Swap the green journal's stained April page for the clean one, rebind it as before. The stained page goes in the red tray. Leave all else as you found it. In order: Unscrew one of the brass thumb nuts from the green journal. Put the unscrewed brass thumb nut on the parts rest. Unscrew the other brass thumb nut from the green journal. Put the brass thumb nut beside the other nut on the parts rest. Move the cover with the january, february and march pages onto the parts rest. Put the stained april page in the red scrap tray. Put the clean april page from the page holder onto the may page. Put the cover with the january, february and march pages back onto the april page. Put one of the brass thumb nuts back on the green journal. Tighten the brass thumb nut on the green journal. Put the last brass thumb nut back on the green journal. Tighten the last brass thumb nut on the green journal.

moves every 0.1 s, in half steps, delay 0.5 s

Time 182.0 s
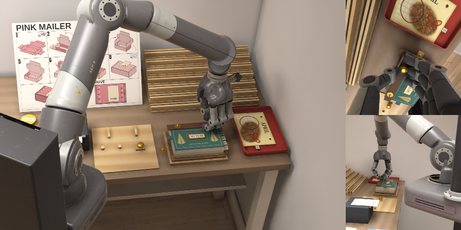C543 R551820593500600500533500405016t500481675i530514676m500520678r470515677e464711570

hold
hold
R500502498500494500500t500504499m500495498
R500502498500488500500t500501500m500499500
R500500498500480500500t500499500i500501500m500501500r500501500
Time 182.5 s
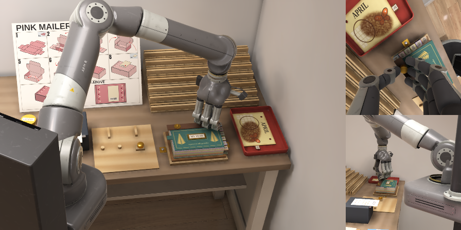C543 R551820593500600500451500413016t500481675i530514676m500520678r470515677e459720576

R498500500500468500500t500498500i500503500m500502500r500503500
R498502500500436500500t500497500i500504500m500504500r500504500
R500500500500404500500t500496500i500506500m500505500r500506500
R502500499500390500500t500495500i500507501m500502500r500506501
R500498500500388500500i500506501r500505501
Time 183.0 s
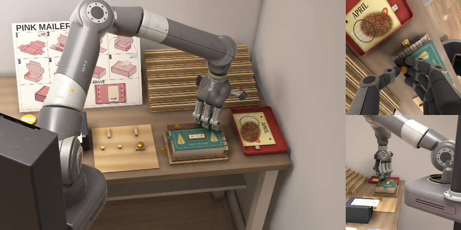C543 R551820593500600500457500410017t500480676i530514676m500521679r470515677e460718575

R500498502500388500500t500498500i500504501e526466469
R500498500500386500500
R500500500500386500500i500502501
R500500500500388500500
R500500500500388500500m500497499
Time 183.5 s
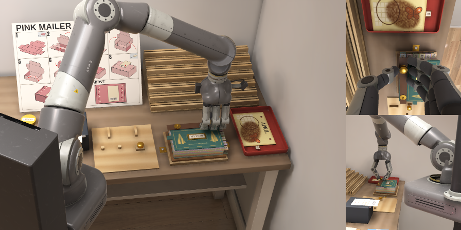C543 R551821593500600500534500406027t500475676i530521677m500525679r470522677e466708568

R497502495500384502500t500505498m500492497
R500504482498384500500t500507498i500498499m500492497r500499500
R507506471496384499500t500508498i500497499m500492498r500498500
R519510461494384499500m500496499e533490471
R528514459497384497500e535494471
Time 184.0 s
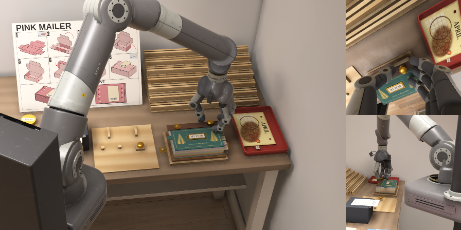C543 R551820594500600501599500485042t500468677i530524678m500534681r470523678e474700558

R503504497500382500500t500496502i500502501m500500501r500503501
R490498506498382500500m500501501
R497500503500386500500t500496501
R502500500500386500500r500501500
R498500500500386500500i500501500
